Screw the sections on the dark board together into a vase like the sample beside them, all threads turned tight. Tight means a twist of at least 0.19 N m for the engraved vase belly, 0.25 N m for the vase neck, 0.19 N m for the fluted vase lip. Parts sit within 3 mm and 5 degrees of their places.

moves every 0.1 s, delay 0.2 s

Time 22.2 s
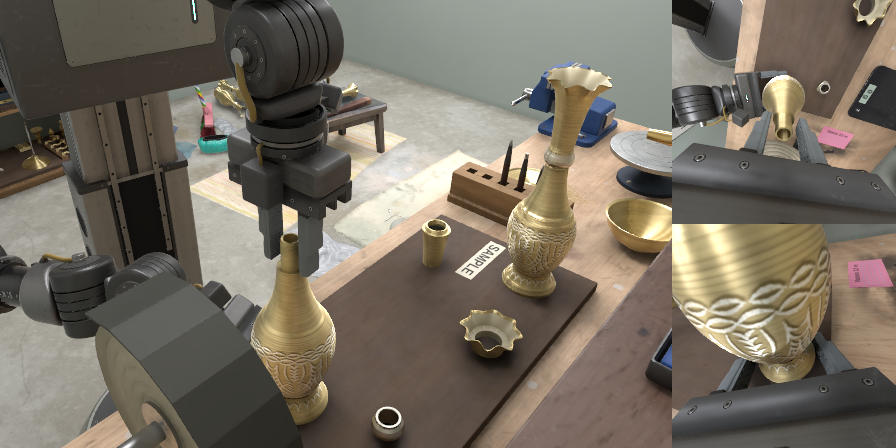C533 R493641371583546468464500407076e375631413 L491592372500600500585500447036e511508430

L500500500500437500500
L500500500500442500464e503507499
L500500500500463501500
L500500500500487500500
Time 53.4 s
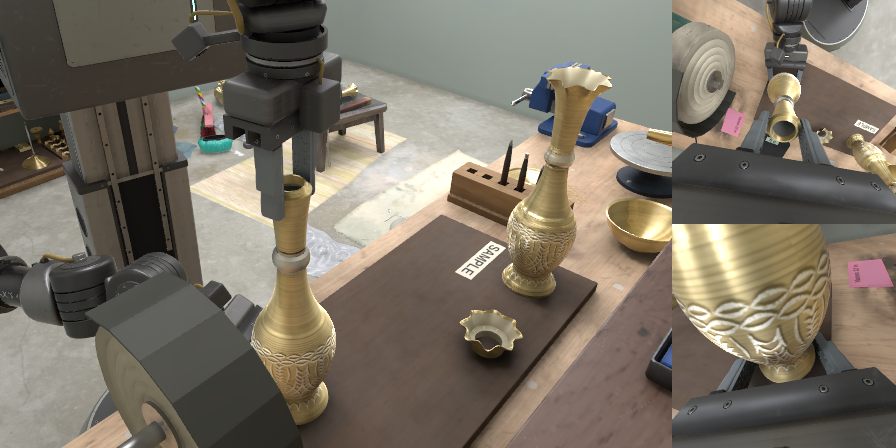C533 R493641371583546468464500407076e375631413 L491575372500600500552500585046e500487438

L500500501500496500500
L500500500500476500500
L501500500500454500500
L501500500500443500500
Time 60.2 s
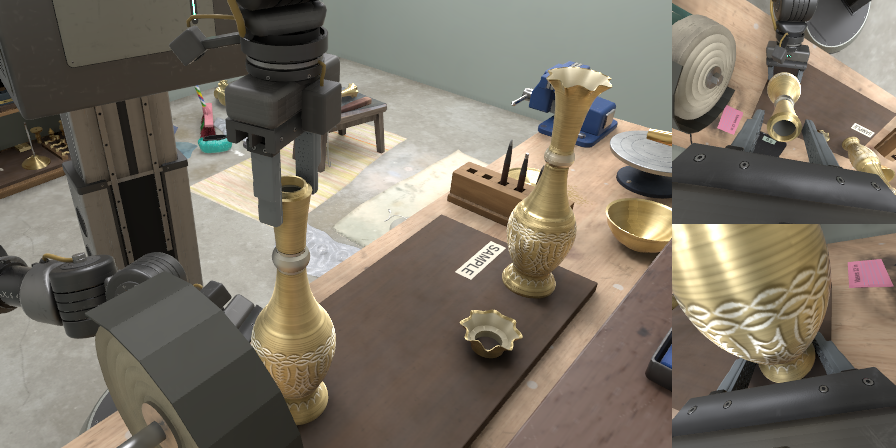C533 R493641371583545468464500407076e375631413 L491576372500600500547500588054e501488437

L501500500500439500500
L501500500500437500500
L500500500500437500500
L499500501500437500500
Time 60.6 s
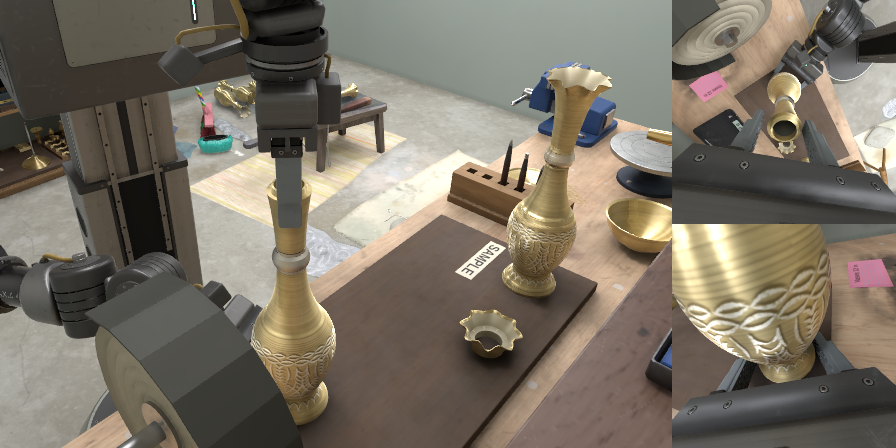C533 R493641371583545468464500407076e375631413 L491576372500600500482500598054e503491435

L500500501500437500500e505509496
L500500500500437500500e502503499
L500500500500437500500e500500500
L500500500500436500500e499499500
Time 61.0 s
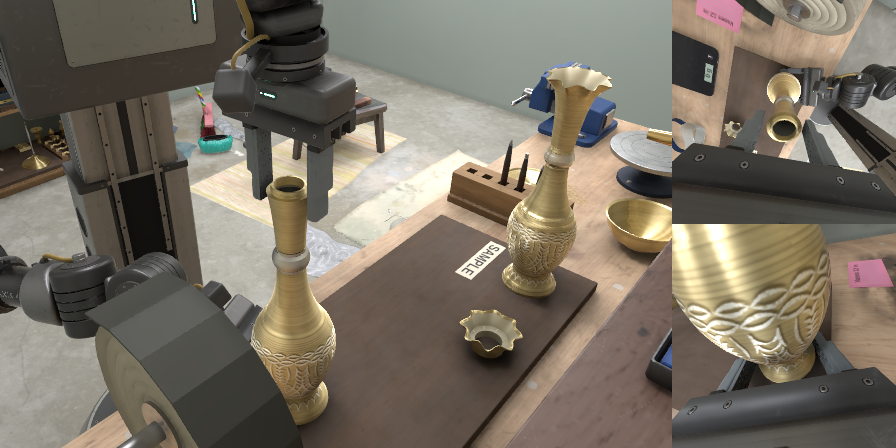C533 R493641371583545468464500407076e375631413 L491576372500600500412500548054e506496433

L500500500500436500500e500499500
L500500500500437500500e500500500
L500500500500437500500e500500500
L501500500500437500500e499500500
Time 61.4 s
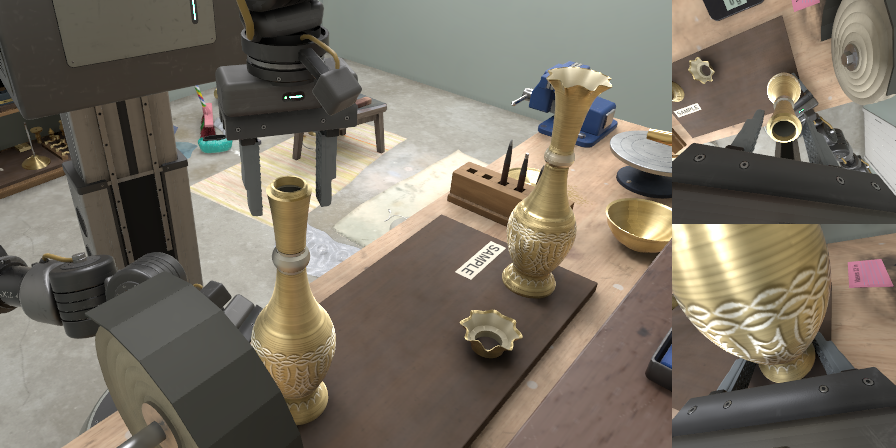C533 R493641371583545468464500407076e375631413 L491576372500600500408500461054e506496434

L501500500500436500500e499499500
L500500501500436500500e500499500
L499500501500436500500e500501499
L500500500500437500500e500502499
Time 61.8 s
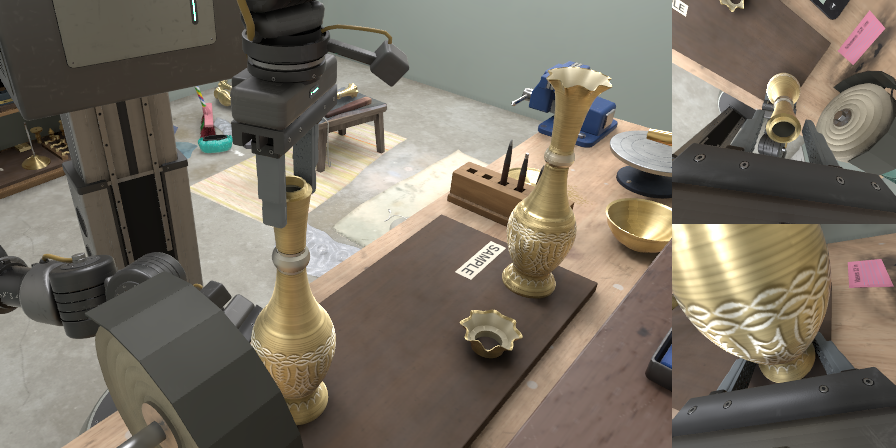C533 R493641371583546468464500407076e375632413 L491576372500600500473500404054e506496434

L500500500500437500500e500501499
L501500500500436500500e500500499
L500500501500437500500e500500500
L500500500500436500500e499500500
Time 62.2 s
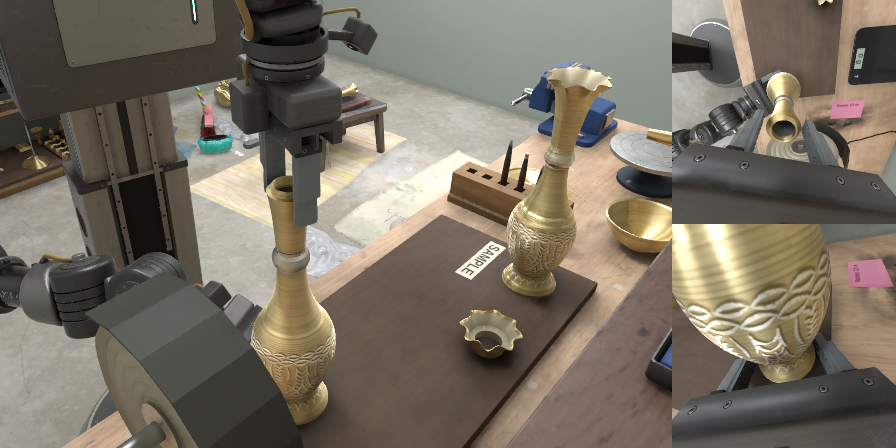C533 R493641371583546468464500407076e375631413 L491576372500600500567500426054e506496433

L500499500500436500500e499499500
L500500500500437500500e501502499
L500500500500437500500e502503500
L501500500500441501492
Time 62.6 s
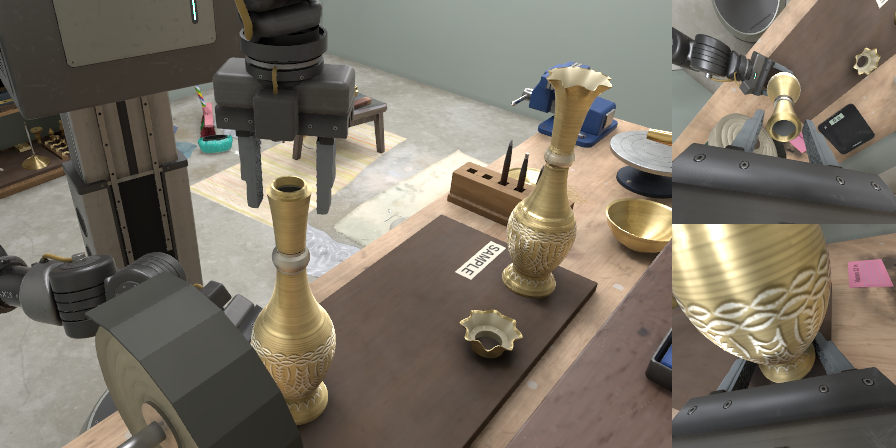C533 R493641371583546468464500407076e375631413 L491576372500600500600500506054e506497433

L501500500500463500500
L500500500500487500500
L499500501500500500492
hold
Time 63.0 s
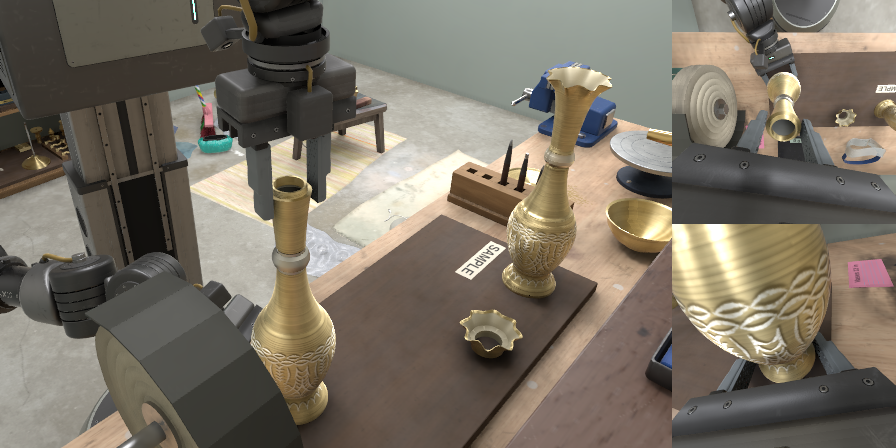C533 R493641371583546468464500407076e375631413 L491576372500600500582500557046e507499433

L500500500500500500492
L500500500500500500500
hold
hold
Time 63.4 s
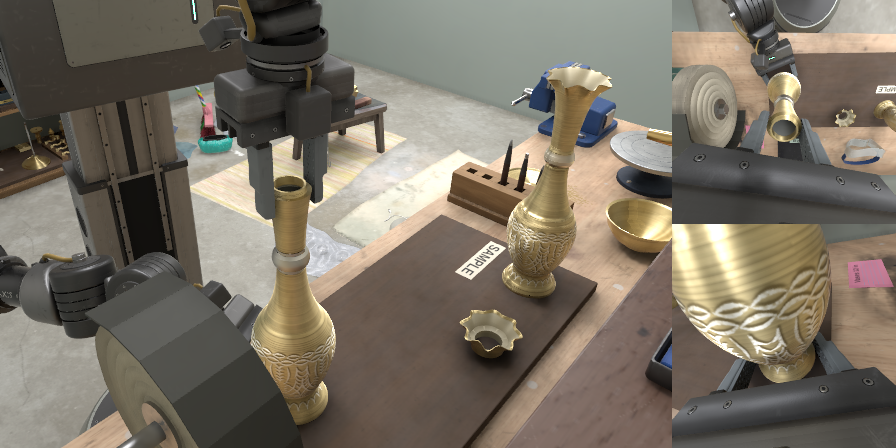C533 R493641371583546468464500407076e375631413 L491576372500600500582500557041e507499432

hold
hold
L500500500500525500500e497492503
L500500500500550500500
L500500501500562500500
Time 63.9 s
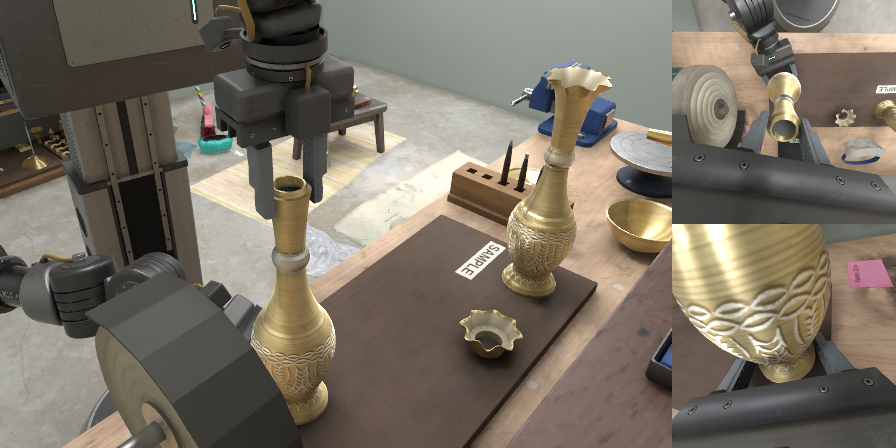C533 R493641371583545468464500407076e375631413 L491576372500600500584500554041e507498433

L500500500500563500500e491486506
L501500500500563500500
L501500500500563499500
L500500501500562499500e494492503
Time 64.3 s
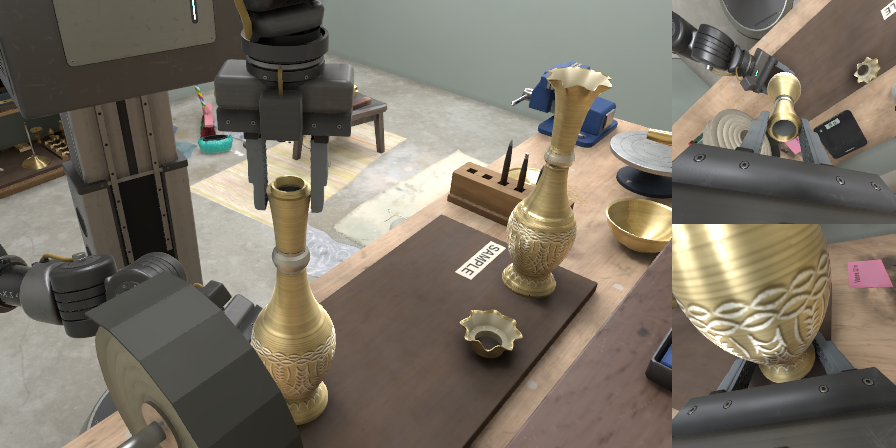C533 R493641371583546468464500407076e375631413 L491576372500600500598500483041e505494435

L501500500500563499500e497497501
L501500500500563500500e500499500
L501500500500564500500e501501500
L500500500499563500500e501500501
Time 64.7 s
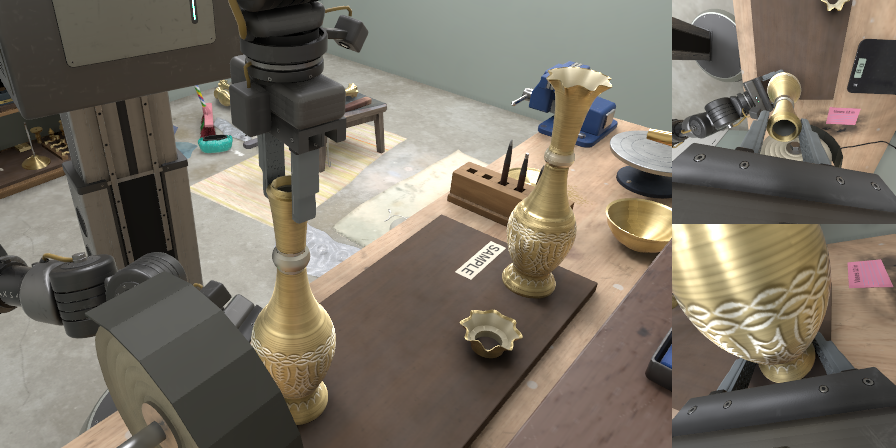C533 R493641371583545468464499407076e375631413 L491576372500600500549500413041e502490436

L500500500500562500500e500500501
L501500500500563500500e500499501
L501500500500563500500e502500500
L501500500500563500500e502501500
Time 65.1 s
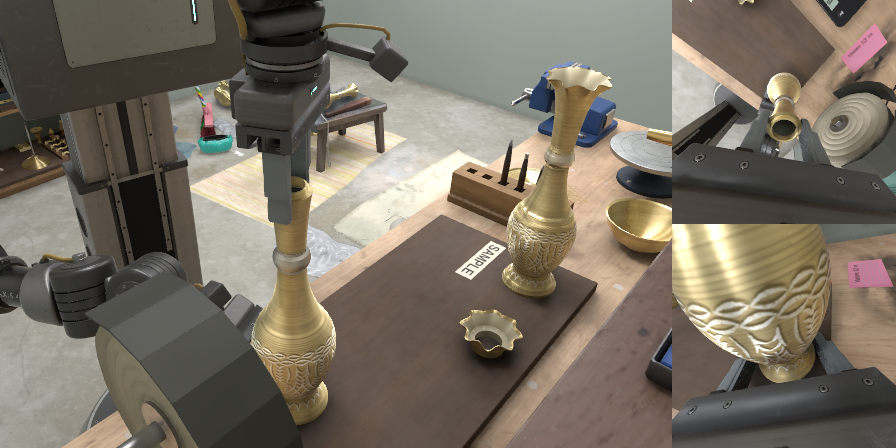C533 R493641371583546468464500407076e375632413 L491576372500600500462500407041e502490436

L500500500500562500500e500500500
L500500500500563500500e499499501
L500500500500563500500e500500500
L500500500500563500500e500500500
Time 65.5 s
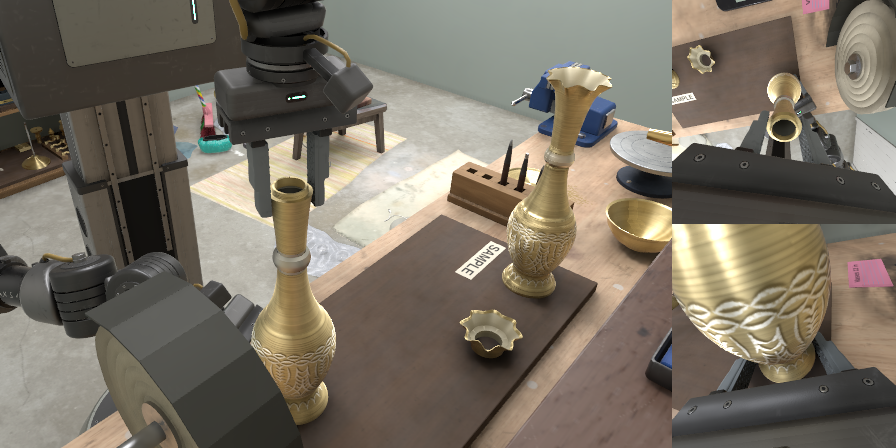C533 R493641371583546468464500407076e375631413 L491576372500600500404500471041e502490436

L500500500500563500500e500500499
L500500500500563500500e499499500
L500500500500563500500e499499500
L500500500500563500500e499499500
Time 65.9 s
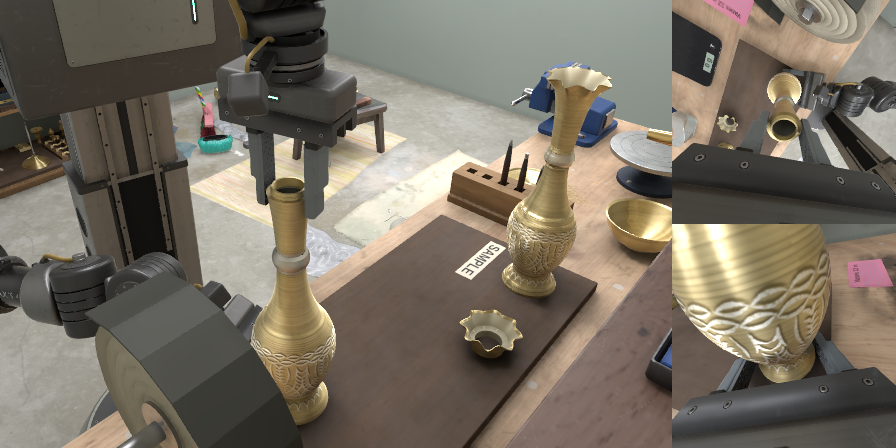C533 R493641371583545468464500407076e375632413 L491576372500600500417500556041e502490436

L500500500501564500500e499501499
L500500500501564500500
L500500500501560500513
L500500501500538500500
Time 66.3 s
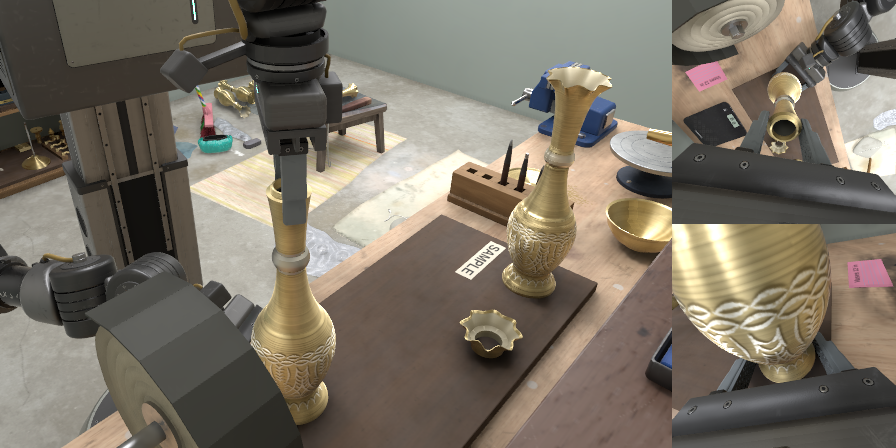C533 R493641371583545468464500407076e375632413 L491576372500600500491500600041e502490436

hold
hold
L501500500501496500500
L500500500501476500500
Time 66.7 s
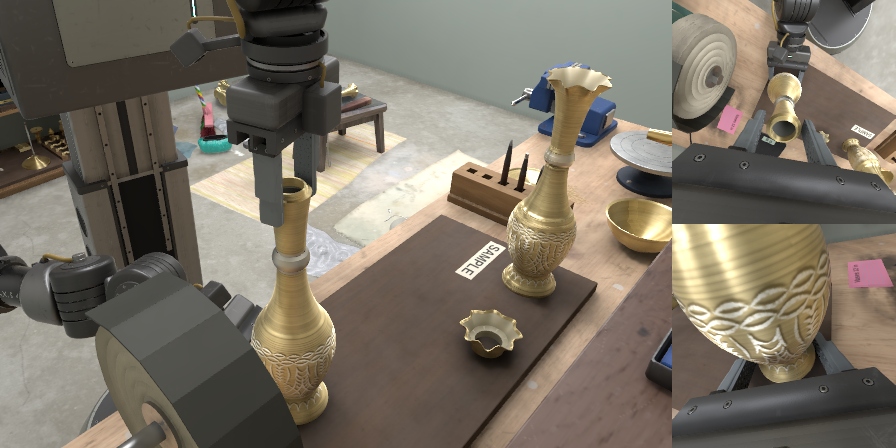C533 R493641371583545468464500407076e375631413 L491576372500600499546501589054e501488437

L500500500500454500500
L500500500500443500500
L500500500500441500500
L500500500500440500500
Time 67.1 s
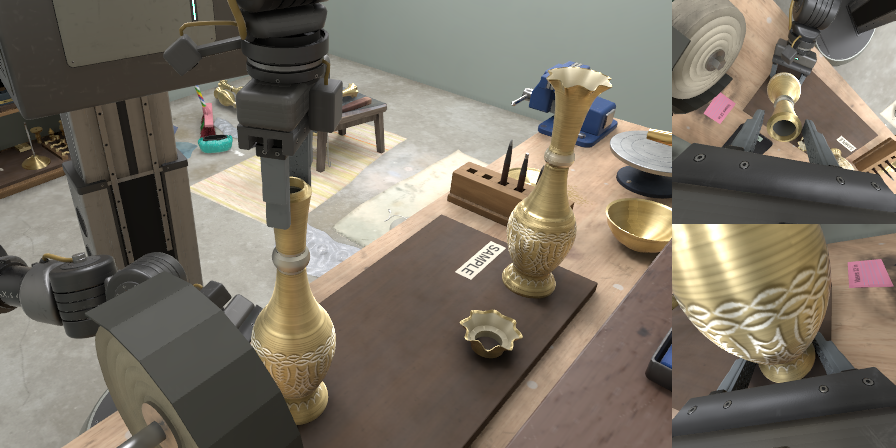C533 R493641371583545468464500407076e375631413 L491576372500600500505500600054e503490436

L500500500500440500500
L500500500500439500500
L500500500500439500500e504509496
L500500501500440500500e500503497
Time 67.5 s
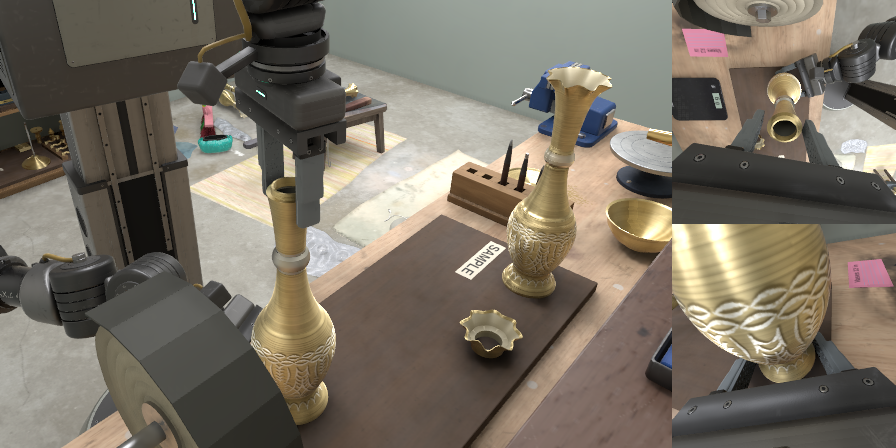C533 R493641371583545468464500407076e375631413 L491576372500600500437500578054e505494434

L500500501500440500500e499499500
L500500500500439500500e499500499
L500500500500440500500e500501499
L500500500500440500500e499500499
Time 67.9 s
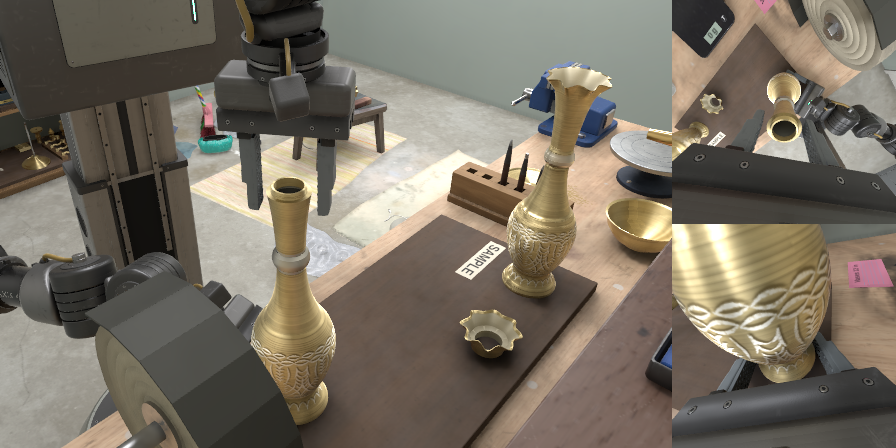C533 R493641371583545468464500407076e375632413 L491576372500600500400500503054e506496434

L501500500500444500492e499498501
L500499500500463500500
L500500500500485500492
L500500500
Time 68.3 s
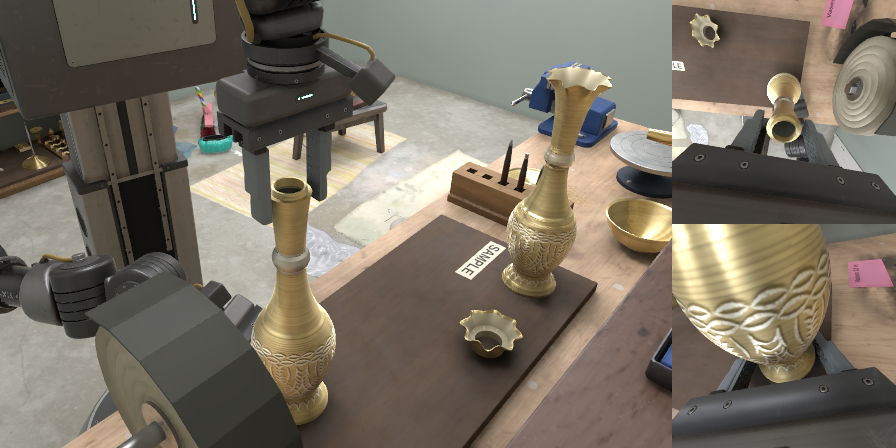C533 R493641371583546468464500407076e375632413 L491576372500600500436500423046e506496434

L500500500500500500492
hold
L500500500500504500500
L500500500500522500500
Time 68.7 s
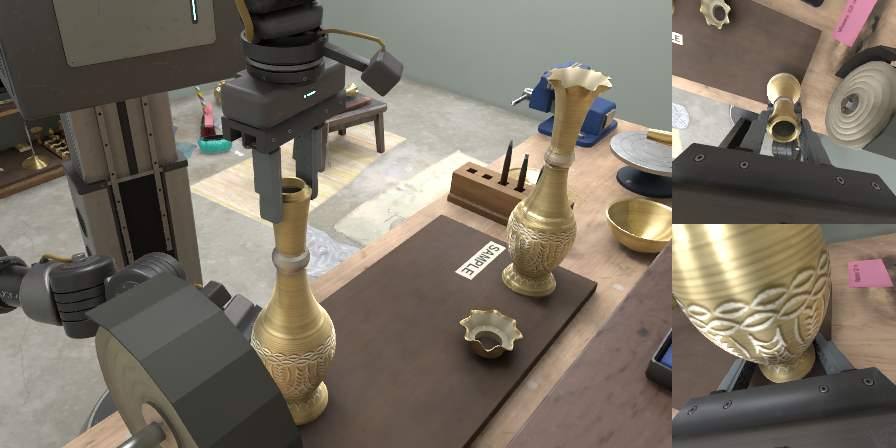C533 R493641371583546468464500407076e375631413 L491576372500600500441500419041e506496433

L500500500500542500500
L500500500500554500500
L500500500500556500500
L500500500500556500500
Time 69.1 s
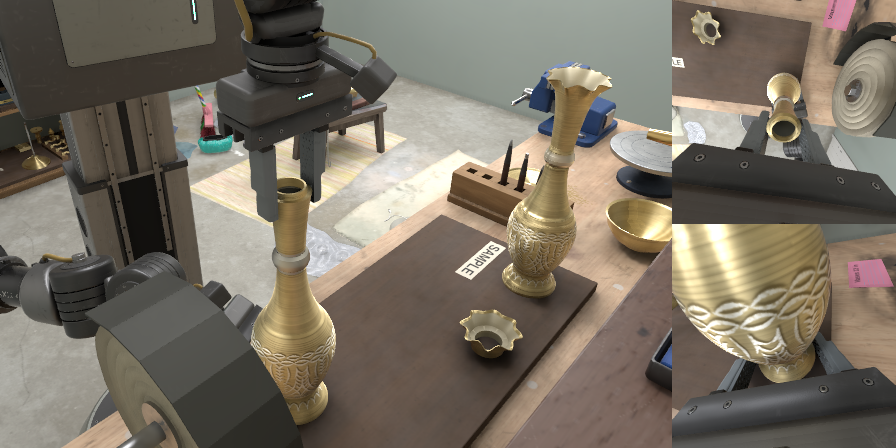C533 R493641371583546468464500407076e375631413 L491576372500600500420500440041e505495434

L501500501500556500500
L501500501500556500500e497495502
L501500500500555500500e499499500
L501500500500555500500e500501499
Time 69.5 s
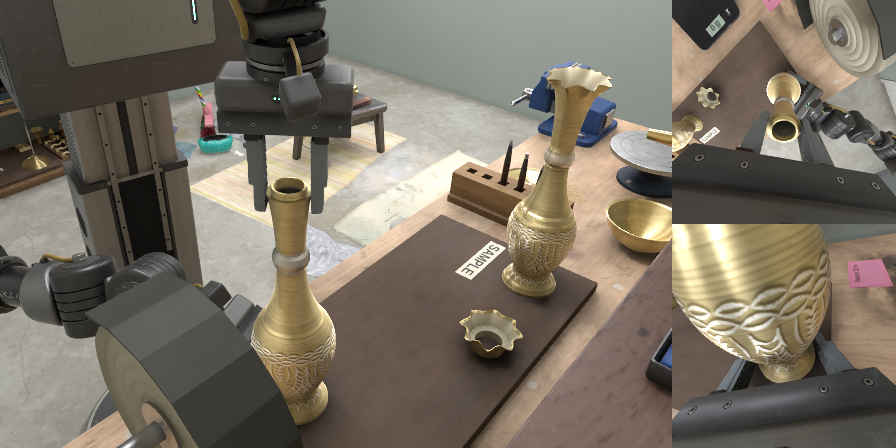C533 R493641371583546468464499407076e375631413 L491576372500600500403500525041e502490436

L500500500500556500500e500500500
L500500500499556500500e501500500
L500500500499553500500e501500500
L500500500500535500500
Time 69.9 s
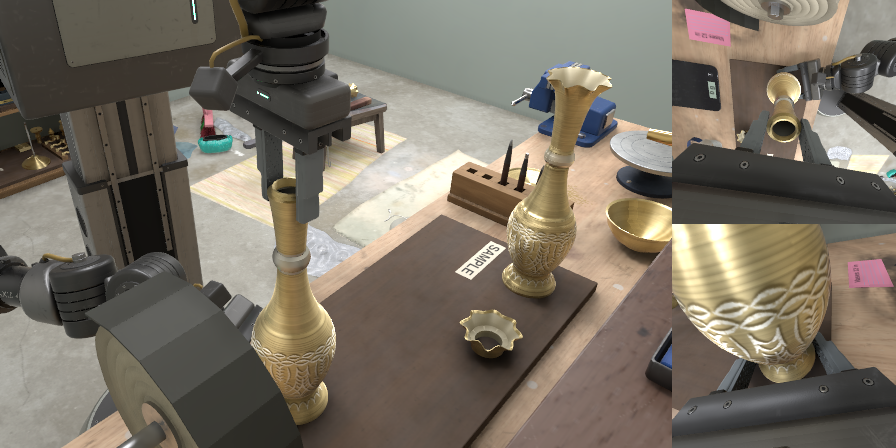C533 R493641371583546468464500407076e375631413 L491576372500600500441500581042e502490436

hold
L500500500500504500500
L500500500
hold
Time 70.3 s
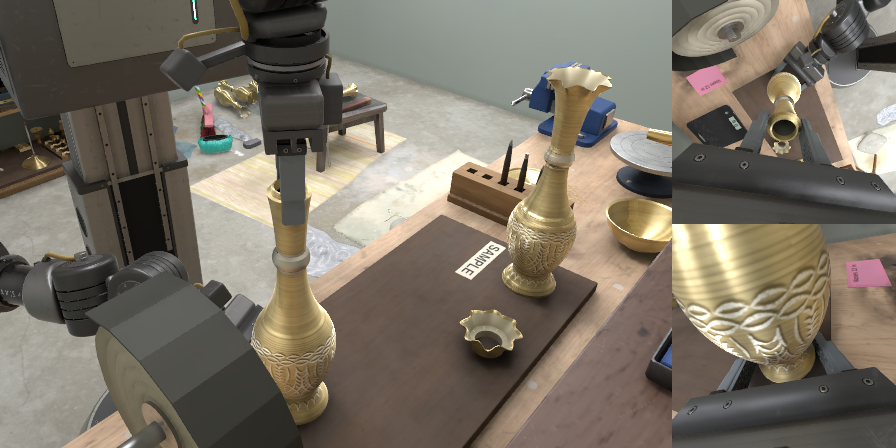C533 R493641371583545467463500407076e376632414 L491576372500600500486500599041e502490436

L500500500500501500513
hold
hold
hold
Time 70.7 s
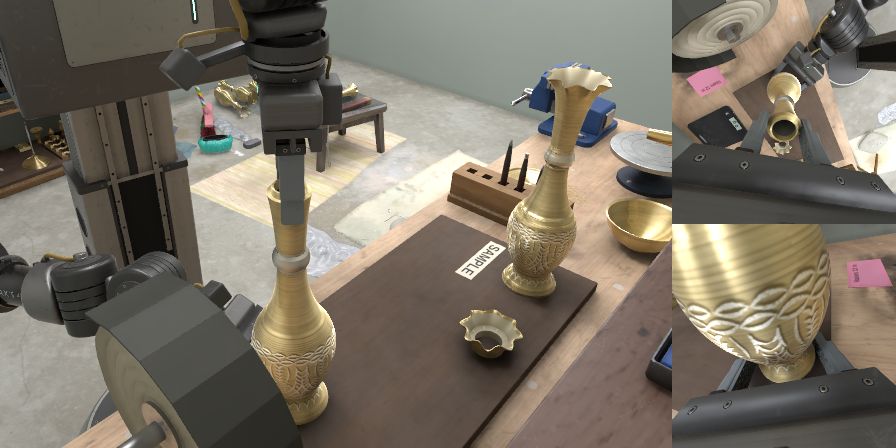C533 R493641371583545467463500407076e375632413 L491576372500600500487500599044e502490436

L500496500
L500488500
L503482501500496500517
L509480504500489500500
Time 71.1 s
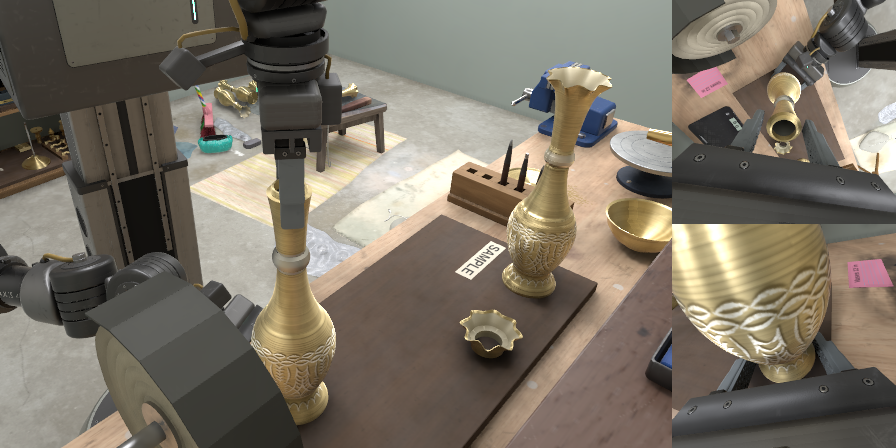C533 R493641371583545468464500407076e375631413 L491575372500600500487500599054e502489437

L518491507500479500534
L528509510500467500500
L536527513500458500529
L542536515500452500500
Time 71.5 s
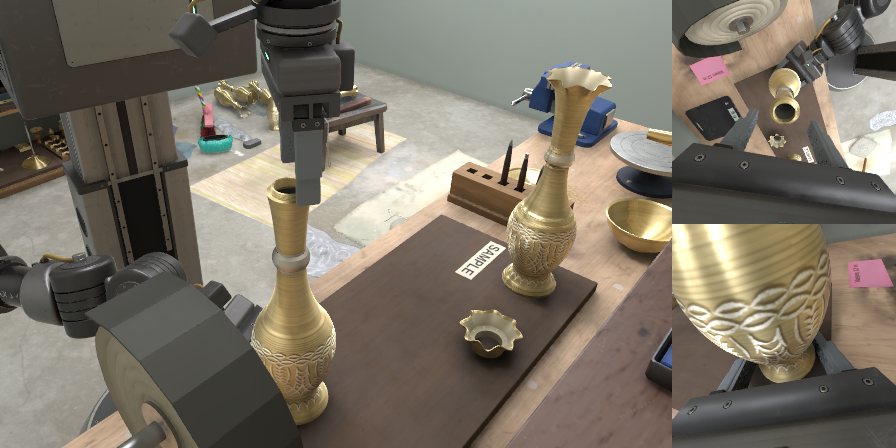C533 R493641371583545468464500407076e375631413 L496570374500600500467500594084e507488439

L543539517500450500500
L543540517500449500500
L542540517500449500500
L542540517500449500500
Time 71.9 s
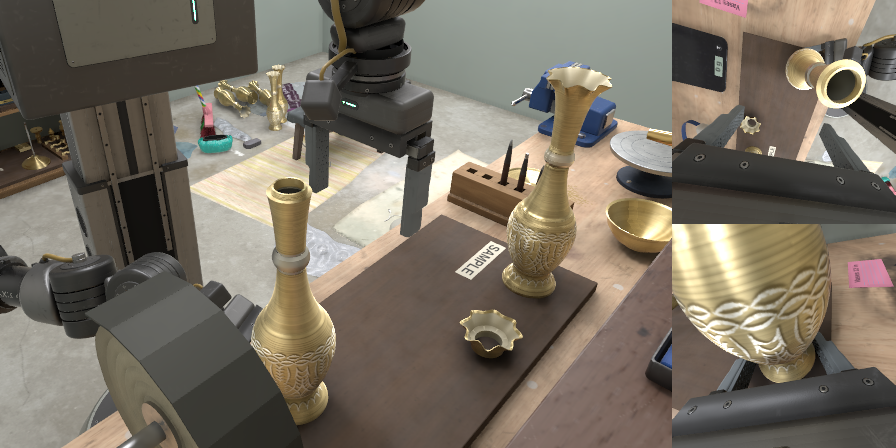C533 R493641371583545468464500407076e375631413 L510582379500600500420500560106e521496440

L543540516500449500500
L543539516500449500500
L542540516500449500500
L542540516500449500500
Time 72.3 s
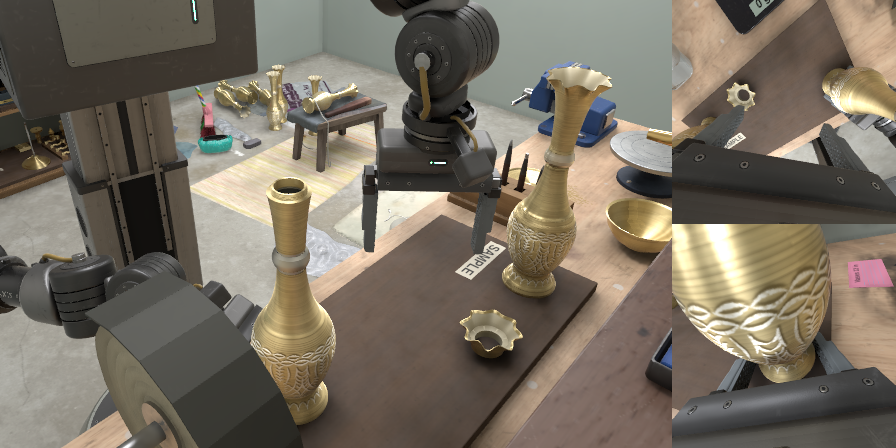C533 R493641371583546468464500407076e375631413 L530601386500600500401500483106e541514445

L539539515500453500500
L535538514500458499500
L526535510500469499500
L514530506500482500500
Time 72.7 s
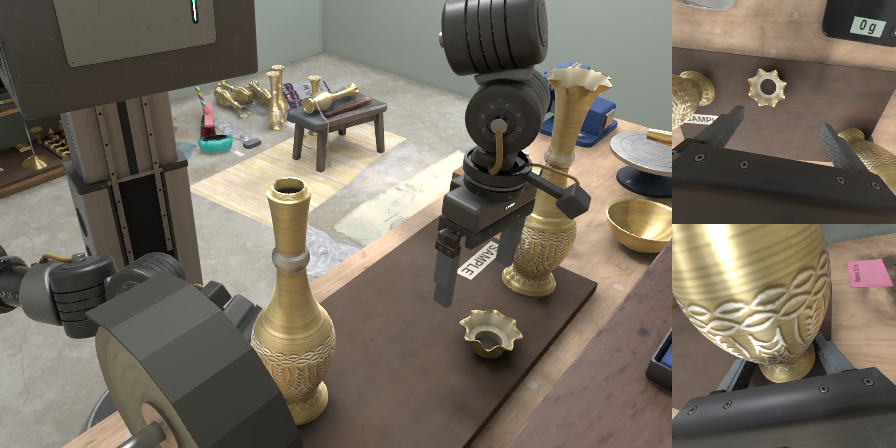C533 R493641371583546468464500407076e375631413 L547617392499600500435499424106e551529451

L506522502500492500500
L501514501
L500508500
hold
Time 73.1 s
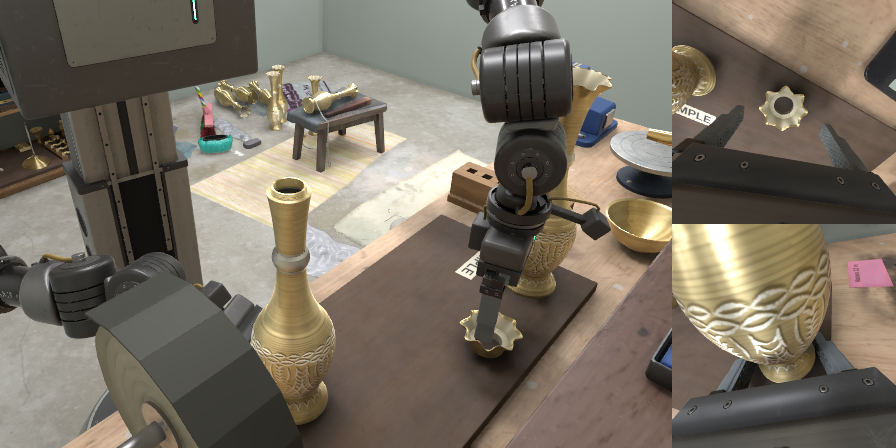C533 R493641371583546468464500407076e375631413 L553628394500600500455500410106e552535451

hold
hold
L500505500
L499511500
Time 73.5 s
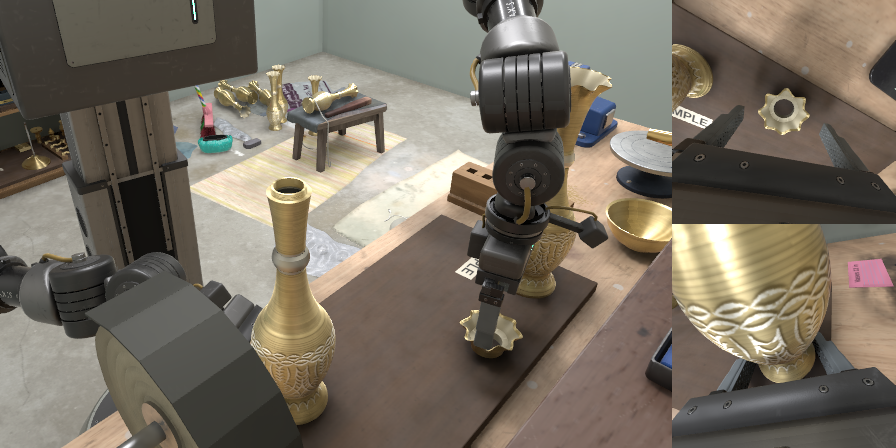C533 R493641371583546468464500407076e375631413 L553630394500600500455500411106e552537451

L499518500
L500520500
L500518501
L500514501
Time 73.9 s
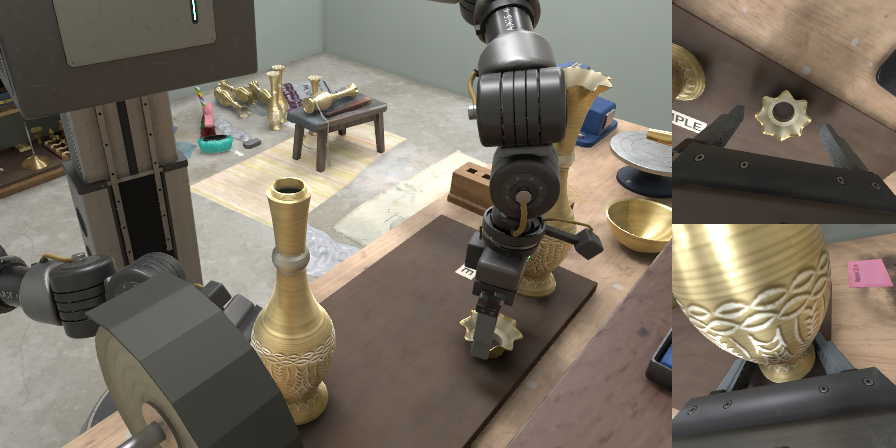C533 R493641371583546468464500407076e375631413 L553635394500600500455500411106e551539450

L500509500
L500505500
hold
L500501500
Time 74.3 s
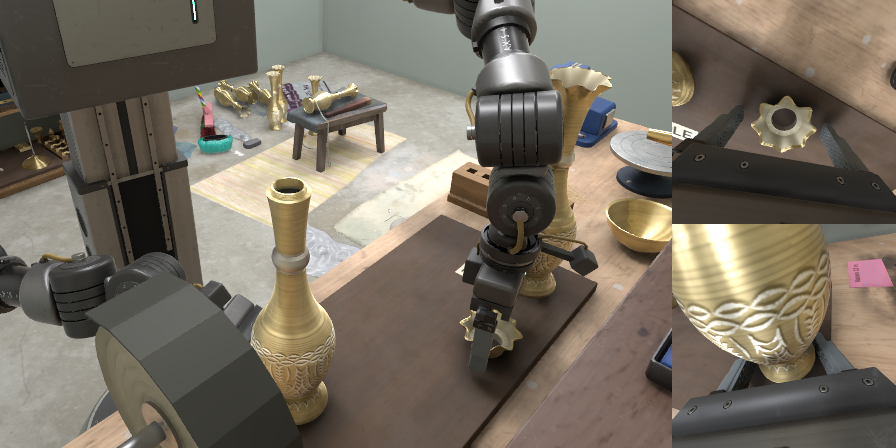C533 R493641371583546468464500407076e375631413 L553640394500600500455500411106e551544450

hold
L500500500500500500497
L500500500500500500497
L500500500500500500497
hold
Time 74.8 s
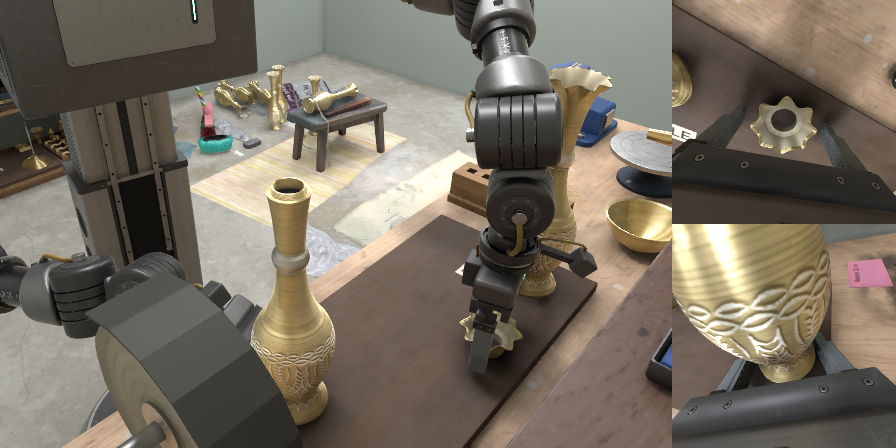C533 R493641371583546468464500407076e375631413 L553641394500600500455500411103e551544450

L500500500500500500497
hold
L500500500500500500497
hold
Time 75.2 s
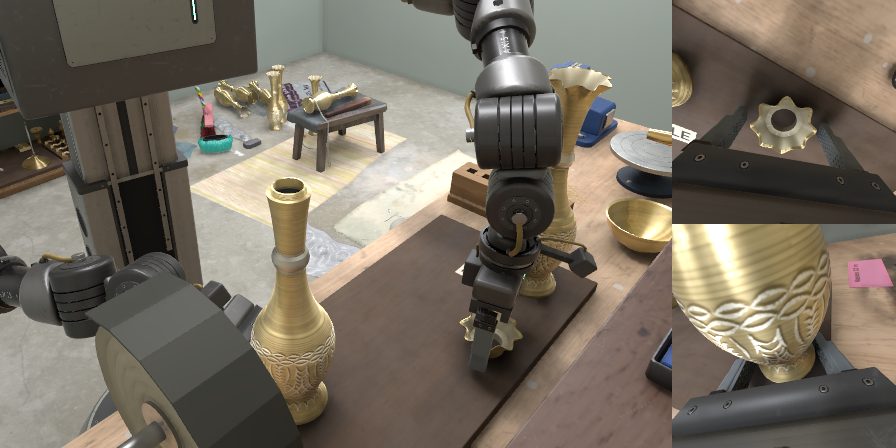C533 R493641371583546468464500407076e375631413 L553641394500600500455500411097e551544449

L500500500500500500497
hold
L500500500500500500497
hold
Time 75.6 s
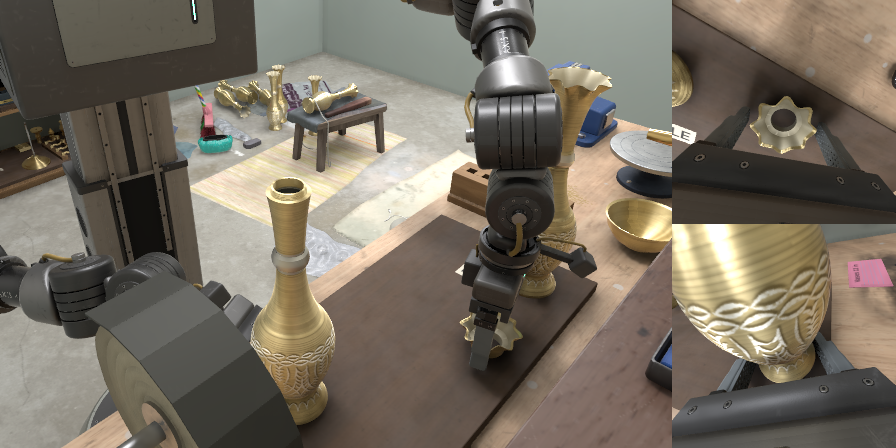C533 R493641371583546468464500407076e375631413 L553641394500600500455500411091e550544449

L500500500500500500497
hold
L501500500500500500497
hold
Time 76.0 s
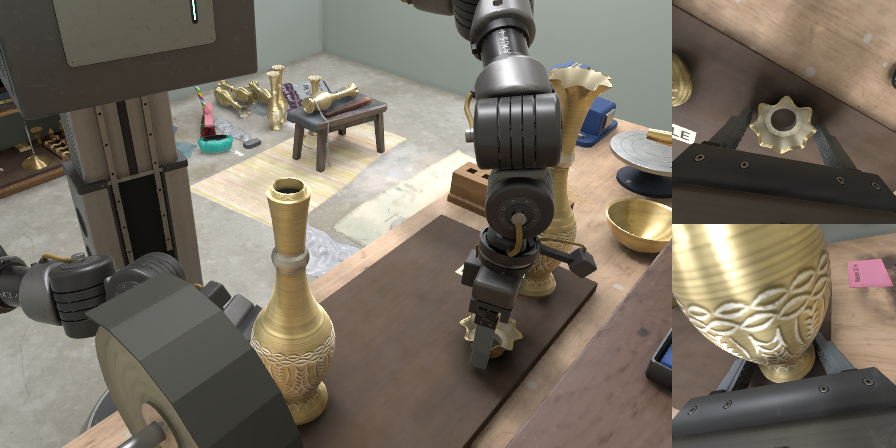C533 R493641371583546468464500407076e375631413 L553641394500600500455500411085e550544449

L500500500500500500497
hold
L500500500500500500497
hold
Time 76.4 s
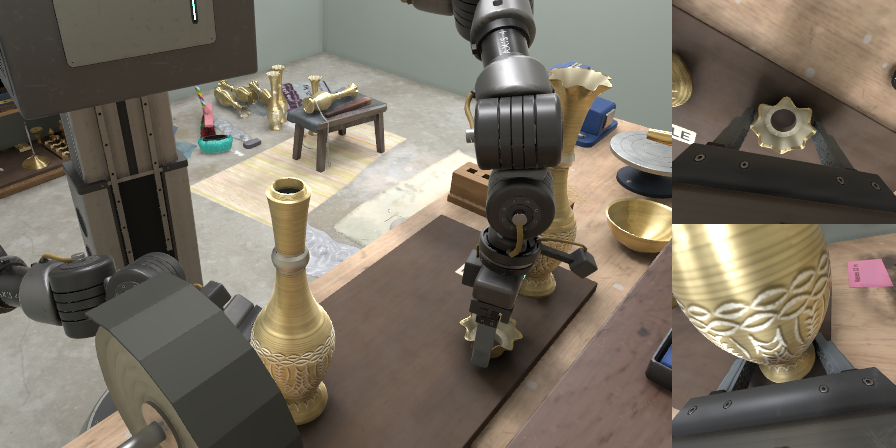C533 R493641371583546468464500407076e375631413 L553641394500600500455500411079e550544449

L500500501500500500497
hold
L500500500500500500497
hold
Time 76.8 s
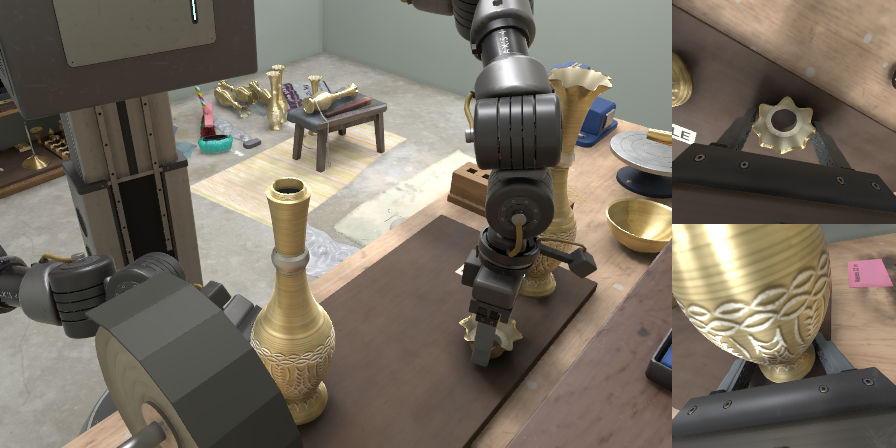C533 R493641371583546468464500407076e375631413 L553641394500600500455500411075e550544449

L500500500500500500497
L501500500500500500497
L501500500500500500497
L500500500500500500497
L500500500500500500497
